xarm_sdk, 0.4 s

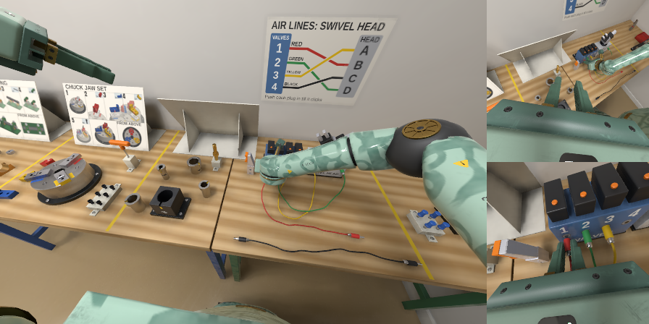R 598 -29 950, 73 0 -68, 0 -100 0, 12. L 427 327 1332, 58 -49 -65, -65 -76 -1, 26. Base. Camera 127 12 1435, 70 10 -71, 14 -99 0
right.set_servo_cartesian([598.4, -29.4, 949.6, -179.7, -47.2, -0.5])
right.set_gripper_position(94)
left.set_servo_cartesian([427.0, 327.1, 1332.2, -179.4, -49.3, -41.4])
left.set_gripper_position(197)
base.move(0.0, 0.0, 0.0)

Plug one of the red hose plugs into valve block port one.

right.set_servo_cartesian([615.0, -28.4, 948.7, -188.6, -47.1, 6.2])
right.set_gripper_position(0)
left.set_servo_cartesian([427.2, 327.4, 1332.0, -179.4, -49.2, -41.3])
base.move(0.1, 0.1, 0.0)
